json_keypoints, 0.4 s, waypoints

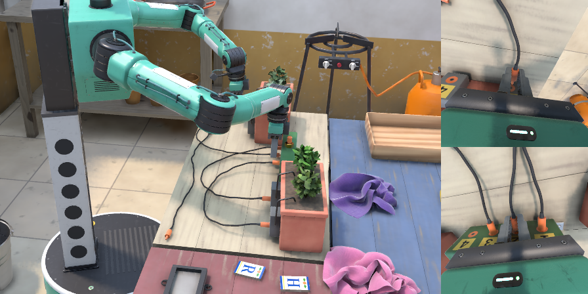R 592 -313 47, -5 -9 -99, 34 93 -10, 13. L 561 56 50, 13 -6 -99, 36 93 -1, 13. Base. Camera 50 -1987 1066, 18 85 -50, 98 -20 1
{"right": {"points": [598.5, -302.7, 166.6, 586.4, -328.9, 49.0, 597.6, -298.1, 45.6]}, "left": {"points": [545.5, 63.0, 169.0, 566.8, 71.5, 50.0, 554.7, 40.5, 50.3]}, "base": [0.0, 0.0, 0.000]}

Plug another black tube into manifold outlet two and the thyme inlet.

{"right": {"points": [608.3, -306.7, 168.1, 602.7, -327.9, 49.7, 609.6, -309.3, 47.7]}, "left": {"points": [545.7, 63.0, 169.1, 564.5, 65.4, 50.2, 557.3, 46.8, 50.3]}, "base": [-0.2, 0.1, 0.000]}
